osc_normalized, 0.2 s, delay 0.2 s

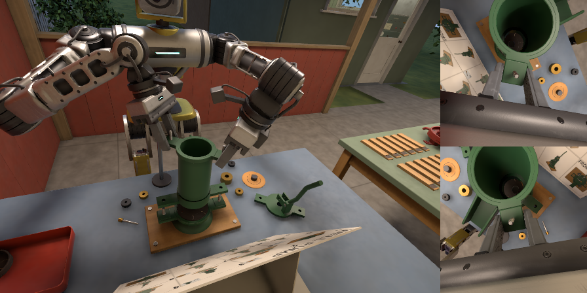R 412 -59 261, 24 28 -93, 76 -65 0, 32. L 502 48 262, -24 -28 -93, -76 65 0, 32. Base. Camera 846 -137 570, -73 36 -58, 37 92 11

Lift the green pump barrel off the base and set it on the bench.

[-0.192, 0.091, -0.004, 0.004, -0.004, 0.130, 0.99, -0.245, 0.130, -0.003, -0.004, -0.005, 0.119, 0.99, 0.000, 0.000, 0.000]
